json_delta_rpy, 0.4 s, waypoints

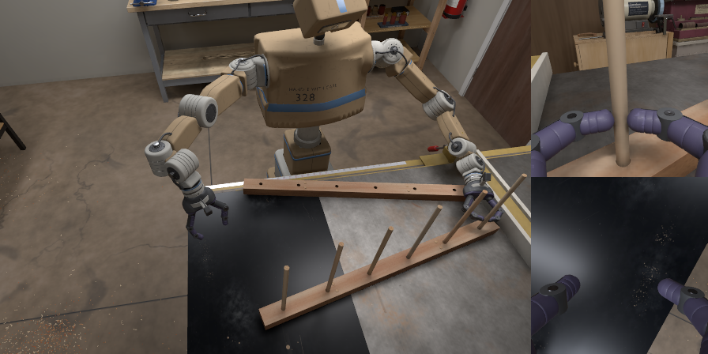R 524 -481 146, 24 17 -96, 32 -94 -9, 66, tips 0 -41 146, 0 41 147. L 669 370 82, 93 -36 -7, -37 -93 -1, 9, tips 0 14 129, 0 -12 130. Base. Camera 1092 -436 987, -65 14 -75, 23 97 -2

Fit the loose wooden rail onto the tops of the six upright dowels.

{"right": {"position": {"x": 0.3, "y": 0.5, "z": -0.2}, "rotation": {"roll": -0.1, "pitch": 0.0, "yaw": 0.0}, "thumb": {"thumb_x": 0.0, "thumb_y": -0.2, "thumb_z": 0.0}, "index": {"index_x": 0.0, "index_y": 0.3, "index_z": 0.0}}, "left": {"position": {"x": -36.5, "y": 14.6, "z": 16.6}, "rotation": {"roll": 0.1, "pitch": 0.2, "yaw": 0.0}, "grip": 0.19, "thumb": {"thumb_x": 0.0, "thumb_y": 6.3, "thumb_z": 1.0}, "index": {"index_x": 0.0, "index_y": -7.8, "index_z": 0.0}}, "base": {"forward": 0.0, "left": 0.1, "turn_left": 0.0}}
